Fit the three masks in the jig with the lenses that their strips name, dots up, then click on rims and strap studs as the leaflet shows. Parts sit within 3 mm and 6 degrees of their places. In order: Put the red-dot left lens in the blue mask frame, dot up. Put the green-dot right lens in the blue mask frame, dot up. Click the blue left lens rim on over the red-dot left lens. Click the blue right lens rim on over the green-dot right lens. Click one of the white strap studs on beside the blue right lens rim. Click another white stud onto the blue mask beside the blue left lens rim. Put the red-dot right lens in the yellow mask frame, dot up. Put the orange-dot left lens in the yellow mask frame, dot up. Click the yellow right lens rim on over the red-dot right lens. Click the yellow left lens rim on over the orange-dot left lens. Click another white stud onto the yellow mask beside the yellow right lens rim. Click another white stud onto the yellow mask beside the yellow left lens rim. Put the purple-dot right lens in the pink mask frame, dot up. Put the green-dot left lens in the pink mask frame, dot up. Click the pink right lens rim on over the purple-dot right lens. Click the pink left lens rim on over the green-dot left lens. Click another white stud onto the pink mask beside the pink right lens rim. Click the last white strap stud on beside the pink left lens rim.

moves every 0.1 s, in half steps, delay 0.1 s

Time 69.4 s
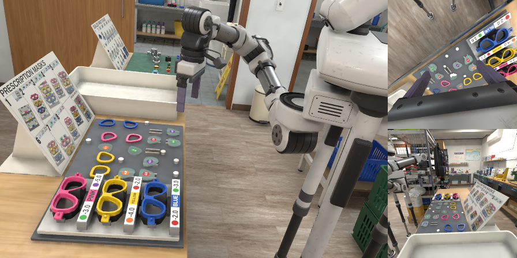C527 R507592464500600500468500405110e561562530

hold
B504497500
B513490500
B523482500
B526479499
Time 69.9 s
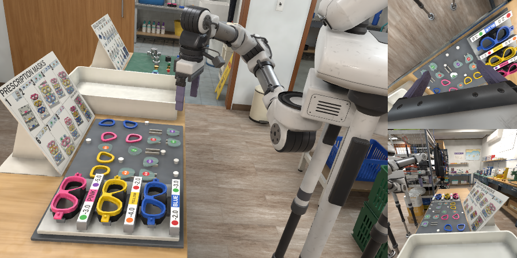C527 R505591467500600500468500405110e560562532

B520483499
hold
hold
hold
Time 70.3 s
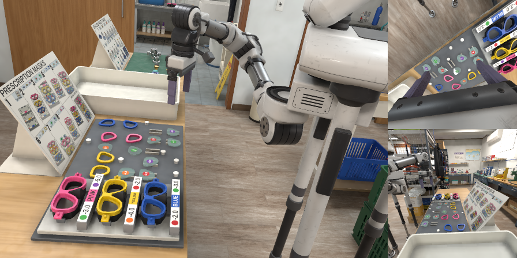C527 R500592475500600500468500405110e554562541

hold
hold
hold
hold
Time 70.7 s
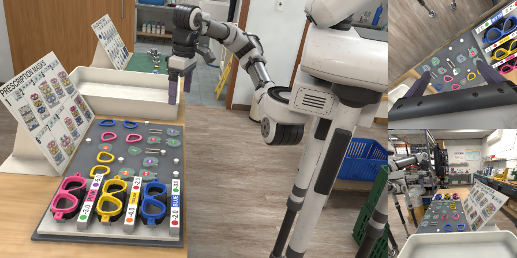C527 R500592474500600500468500405110e555562540

R492520488500502500486
R479542478500506500460
R468566463500518500460
R460582452500532500460
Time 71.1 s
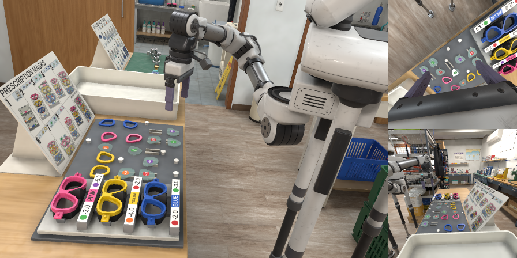C527 R498597472501600500465500406100e552563540

R456596446500544500463e436514480
R452602442500550500500e426522477
R453604444498554501500e419548480
R456606447499552503500e423552478
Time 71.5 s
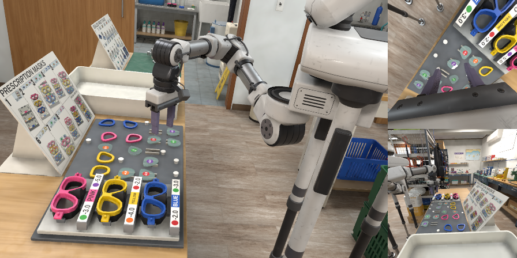C527 R489617461501600500438501421056e540565536

R463610454501544502500e433548479
R470610462501534502500e445538477
R481596475498520501500e463536485
R489574487498508501500
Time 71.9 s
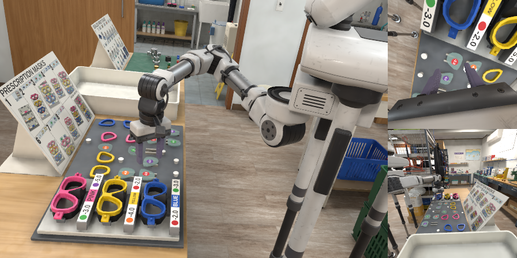C527 R482638452501600500419501442056e526574531

R494546496
R497522499
R500508500
hold
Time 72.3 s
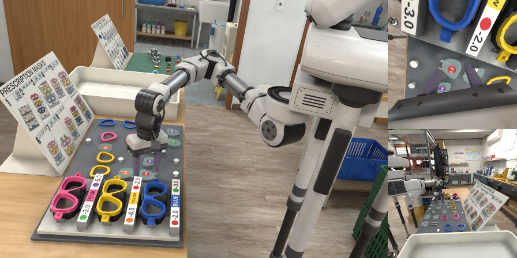C527 R481647451501600500418501443056e523579530

hold
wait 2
R502508499
R504516501
R503518501
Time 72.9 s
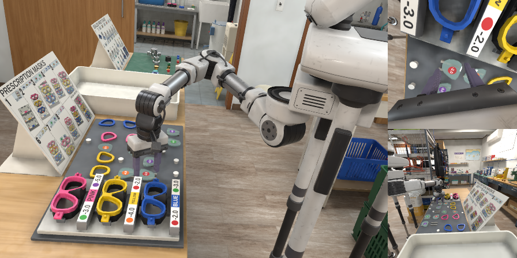C527 R481648451501600500418501443056e523579530

R500512500501502502488
hold
R500502500500500500500
hold
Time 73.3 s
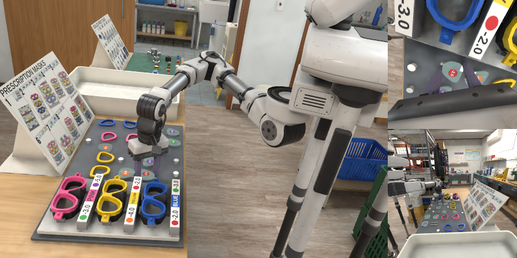C527 R482650451500600500417500444049e523580531

R500496500
R500476500500500500495
R501452497
R503426484
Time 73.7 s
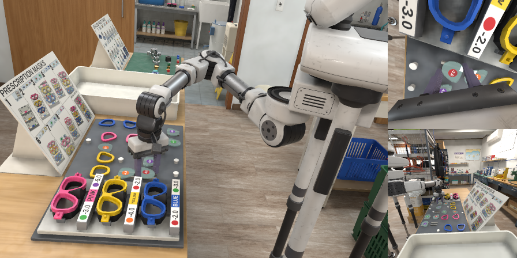C527 R482647451501600500418500443049e523579531

R508414463
R517436426
R523468397
R525492379e421506420
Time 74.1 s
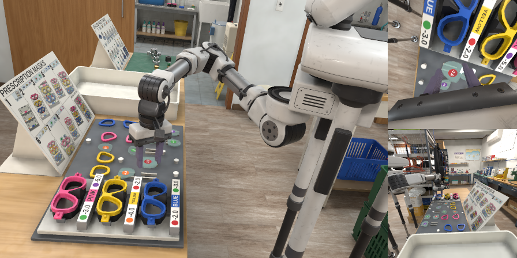C527 R484633441500600500418500443049e521572526

R527498376e419520414
R527502378
R526506385
R521516408
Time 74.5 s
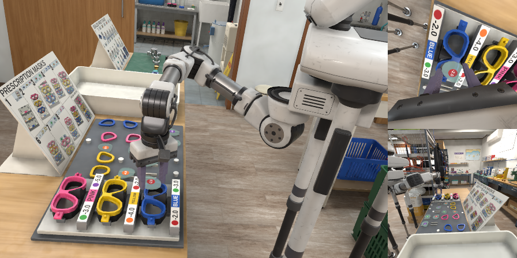C527 R489633417501600500418501443049e506572508

R516526435
R507524470
R503516490
R500508500
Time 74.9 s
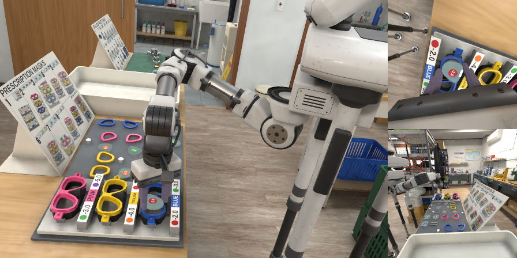C527 R492637405501600500417501443049e499573495

hold
hold
R500500500
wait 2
R500506500
R498512501
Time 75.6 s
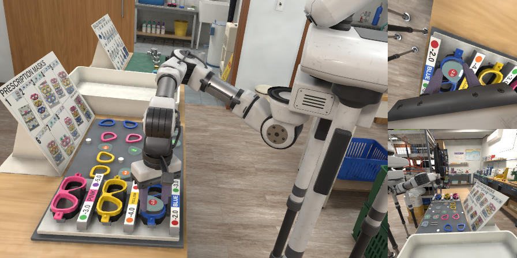C527 R492638405501600500418500443049e499573495

R498512501
R500508500500500500510
R500502500500500500506
R500500500
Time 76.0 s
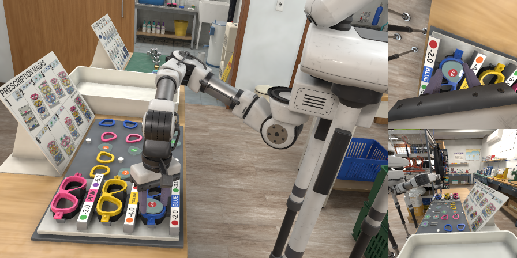C527 R492640405501600500418500443049e498574495

hold
R501498502
R499482504
R496466514500504500500
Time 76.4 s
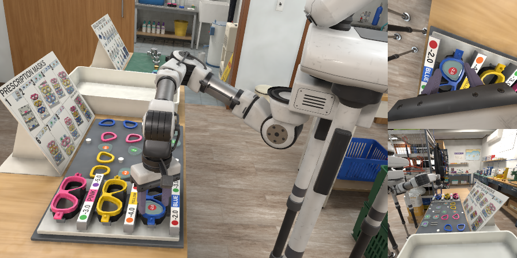C527 R492640405501600500418500443055e499574495

R485462548500514500500
R471472586500528500506
R461484618500556500500
R458494629500580500513e568498597
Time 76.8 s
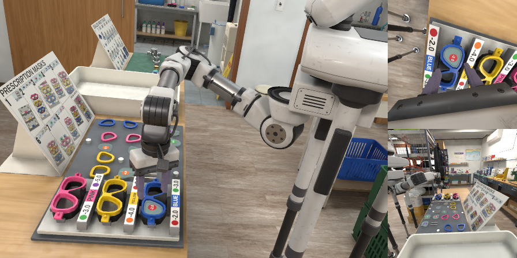C527 R489633414500600500413500451055e504571504

R459500631500596500500e567520595
R458504629502602499500e568518584
R458510629502606499500
R460516628502606499500
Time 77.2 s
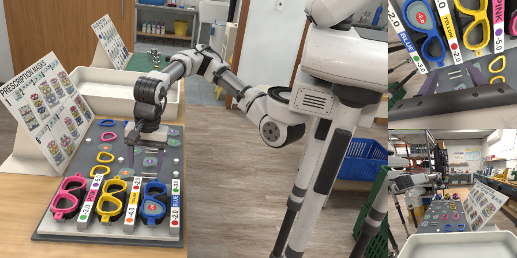C527 R480633440500600499401501512068e517573523

R459522626500604500500
R459528626500598500500
R459532626502582499500
R462534621502560499500
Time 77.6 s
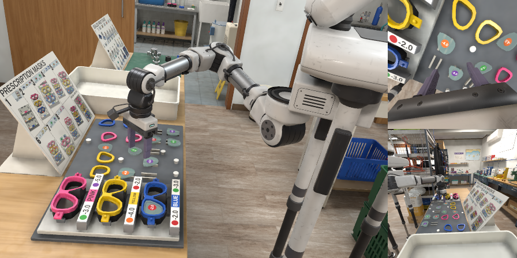C527 R472637466501600499434501575068e531572534

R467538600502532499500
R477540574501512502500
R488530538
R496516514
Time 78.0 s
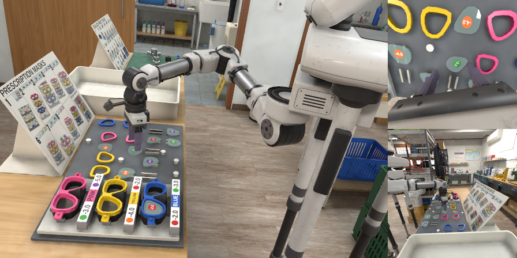C527 R465644487501600499458501591068e538576539

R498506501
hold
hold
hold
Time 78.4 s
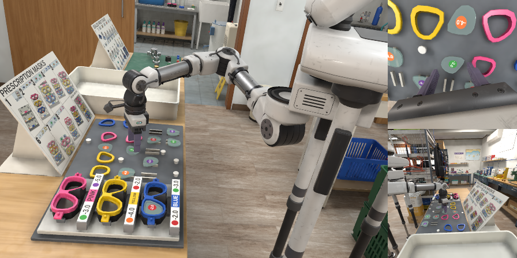C527 R465647488500600500458501591068e538577539

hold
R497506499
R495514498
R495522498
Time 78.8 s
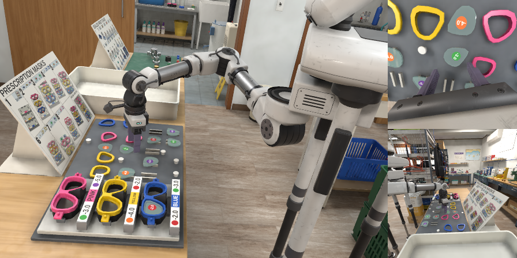C527 R464647488500600500458500591068e538577539

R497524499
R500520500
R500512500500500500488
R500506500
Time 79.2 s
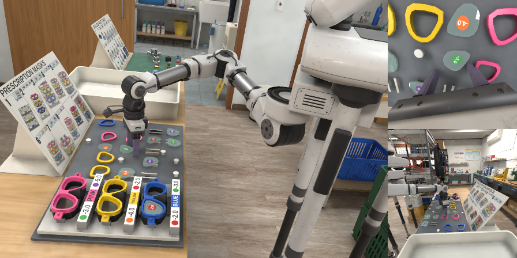C527 R464651488500600500458500591068e537579539

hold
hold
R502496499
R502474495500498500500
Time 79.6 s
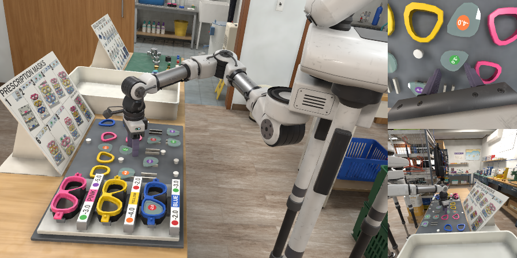C527 R464652488500600500458500591056e537580539

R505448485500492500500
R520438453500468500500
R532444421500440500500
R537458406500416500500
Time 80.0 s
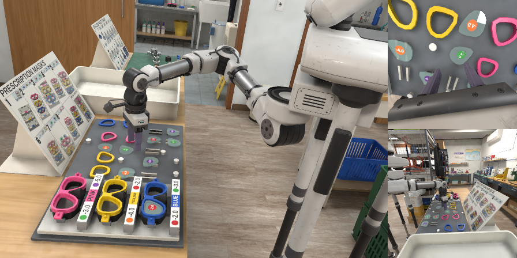C527 R467642482500600500445500584056e537576538

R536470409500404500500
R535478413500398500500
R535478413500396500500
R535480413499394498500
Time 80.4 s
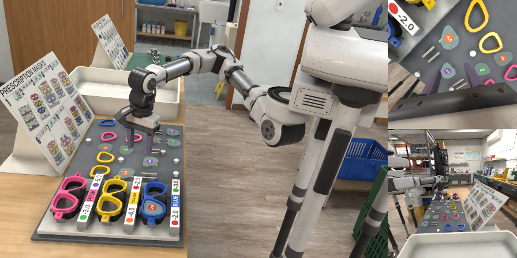C527 R474636464500600500405500531056e532575535

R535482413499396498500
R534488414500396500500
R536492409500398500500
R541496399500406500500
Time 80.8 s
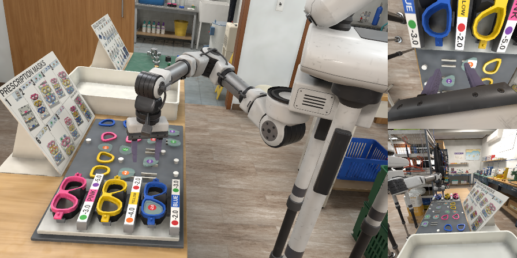C527 R482633444500600500413500451056e519577526

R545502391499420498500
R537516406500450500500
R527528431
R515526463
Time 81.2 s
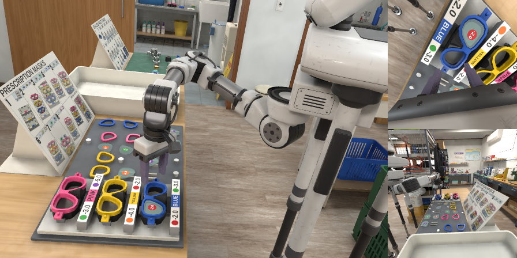C527 R490635426500600501438500422056e508579514

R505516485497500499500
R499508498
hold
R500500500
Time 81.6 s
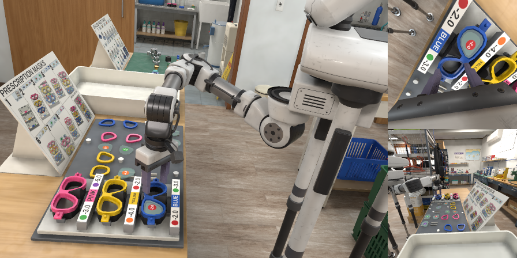C527 R491638424500600500438500422056e506580513

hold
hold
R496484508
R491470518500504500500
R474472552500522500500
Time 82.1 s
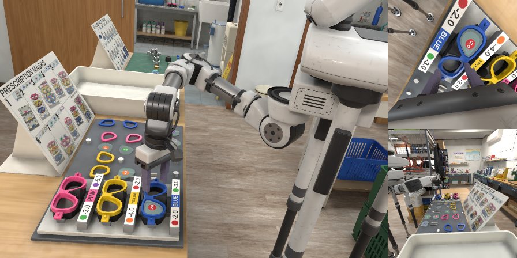C527 R490635425500600499437500422056e508579514

R458484585500546500506
R448494601500574500500
R451498596500594500512
R454504588502604499500
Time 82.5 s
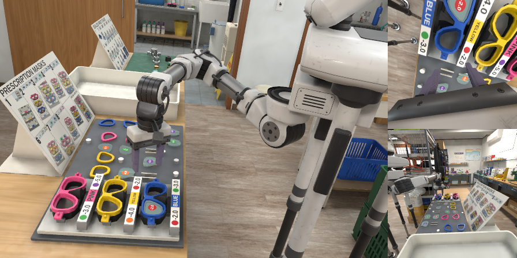C527 R482633441500600499413500450067e515578523

R456510585502606499500
R456516585500606500500
R458518585500606500500
R458520585500606500500
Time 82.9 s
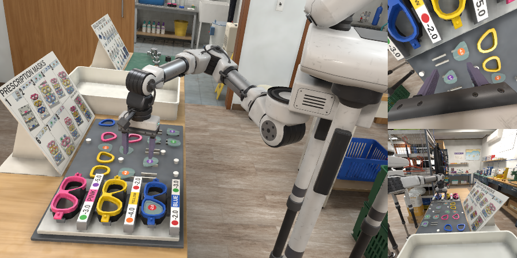C527 R473635458500600499403501523068e525574530

R457522583500604500500
R452526593502596499500
R448530601502582499500
R453536590501550502500
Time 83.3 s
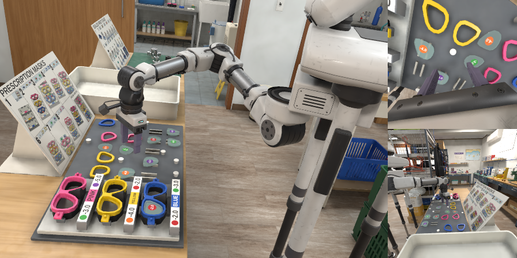C527 R463640476501600499441501580068e531573534

R466538567501522502500
R481530536
R494516513
R498506501
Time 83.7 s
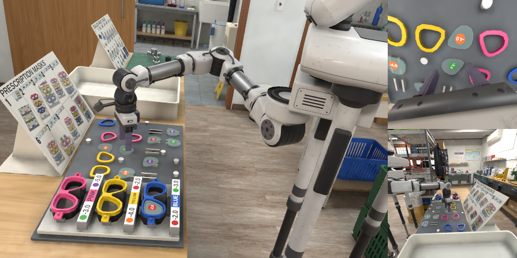C527 R457646488500600499455501589068e532577536

hold
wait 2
R500518500
R500532500500498500500
R500532500
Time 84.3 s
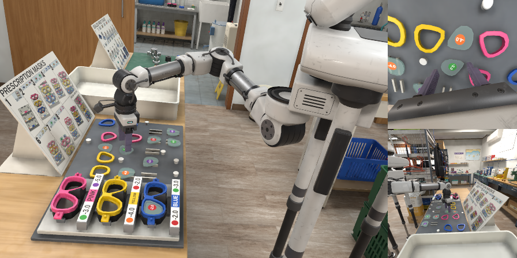C527 R457647488500600500454500589068e532577536

R500516500500498500488
R500506500
hold
hold
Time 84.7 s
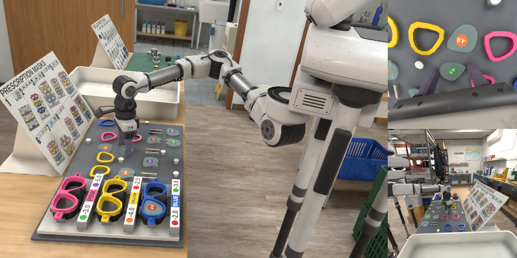C527 R457652488500600500453501588068e532580536

hold
hold
R502496499500500500495
R503474497
R508450487500494500500
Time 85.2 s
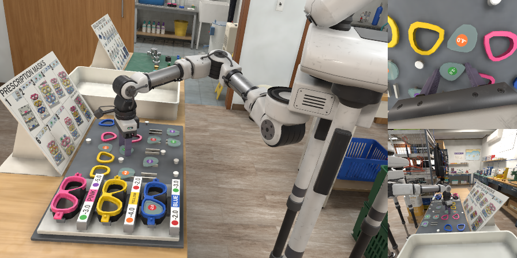C527 R457651488500600500453500588060e532580536

R524438453500472500500e502478495
R540442420500444500500
R547458405500420500500
R547470410500404500500
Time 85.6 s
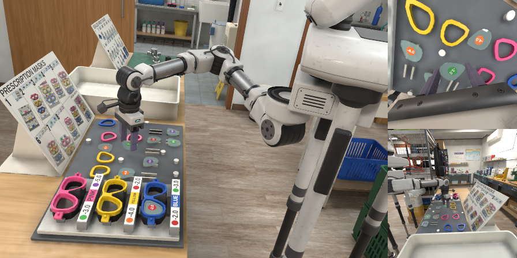C527 R463640477500600500432500573060e532575535

R546476412500398500500
R544478413500396500500
R544480413499396498500
R546484412499396498500
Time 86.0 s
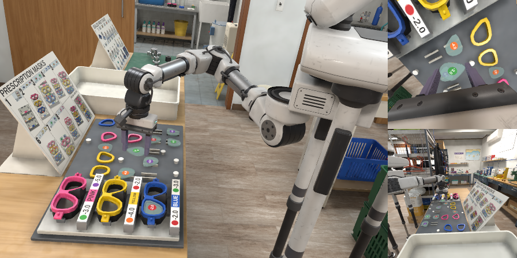C527 R472635459499600500401499510060e527575532

R546488412500396500500
R547492410500398500500
R552496399500410500500
R554502392500426500500
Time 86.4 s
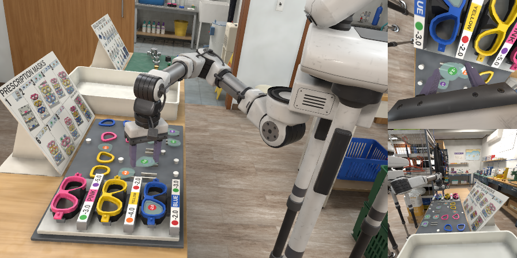C527 R482633441500600500419500442060e518577525

R546516408500454500500
R534528433499480498500
R518526466
R506516487
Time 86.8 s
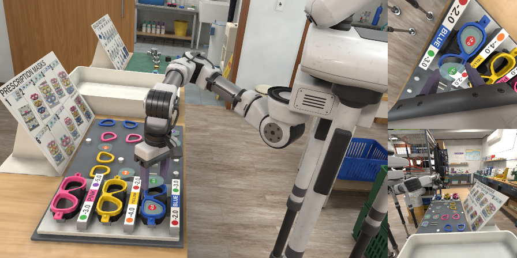C527 R490636424500600500438500422060e508578514

hold
R500502500
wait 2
R500506500
R502512499500498500500
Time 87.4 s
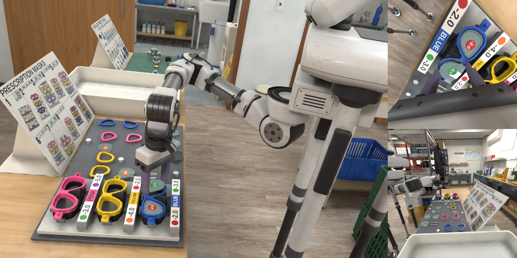C527 R491638424500600500438500422060e506579513

R502512499
R502508499500498500510
R500504500500500500506
hold
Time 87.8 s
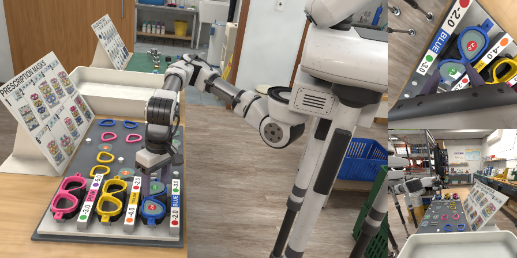C527 R491640424500600500439500421060e506580513

hold
hold
hold
R501498502
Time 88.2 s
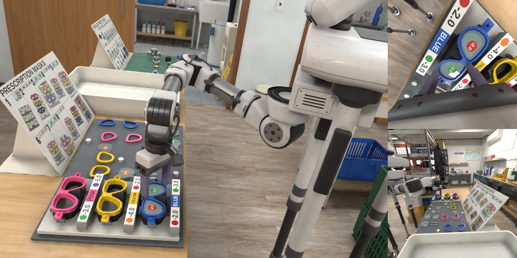C527 R491640424500600500438500421066e506580513

R499482503
R495466510
R478462541
R459472576500500500505
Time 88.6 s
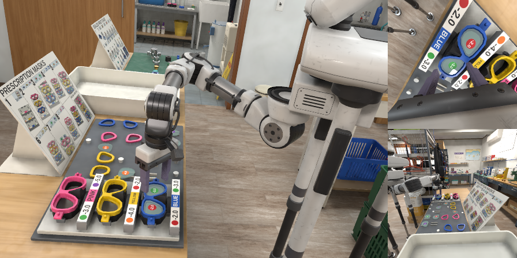C527 R490635425500600500439500421066e507579513

R443484603500502500500
R438496613502504499511
R437504617502504499500
R437508617500504500500
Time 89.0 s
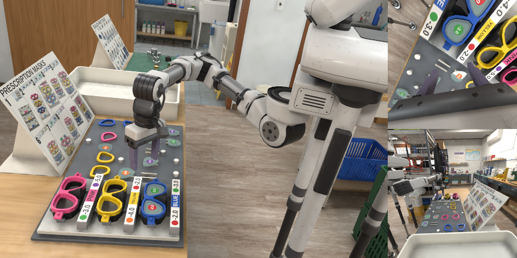C527 R479633445500600500437500422076e517580525

R436512620500504500500
R435514618502504499500
R435514616502506499500
R436514615
